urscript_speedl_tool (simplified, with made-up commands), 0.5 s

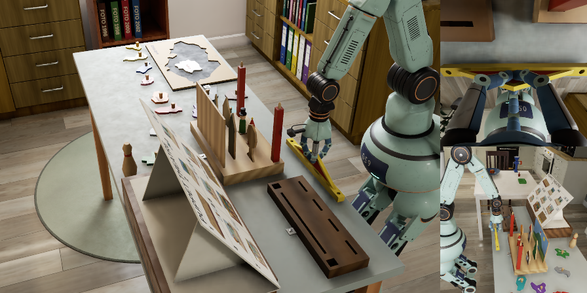R 299 961 1303, 0 100 0, 15 0 99, 7, tips 0 -9 145, 6 2 146, -17 10 147. Base. Camera 1878, 0 58 82, 100 -1 0

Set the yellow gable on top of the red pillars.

speedl(in_tool([0.011, 0.057, -0.179, -0.01, 0.02, -0.91]), a=5)
rq_move(255)
set_thumb([0.000, 0.000, 0.000])
set_index([0.000, 0.000, 0.000])
set_middle([0.000, 0.000, 0.000])
set_base([0.000, 0.000, 0.000])
